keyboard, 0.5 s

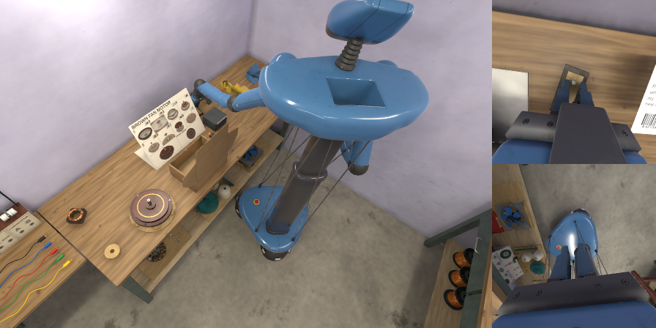R 643 1281 1076, 0 100 0, 85 0 -52, 17. L -196 1350 1360, -19 97 15, 63 0 78, 20. Base. Camera 1380, 9 83 56, 99 -11 0

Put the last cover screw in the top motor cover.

R> r5 L> r6 x20
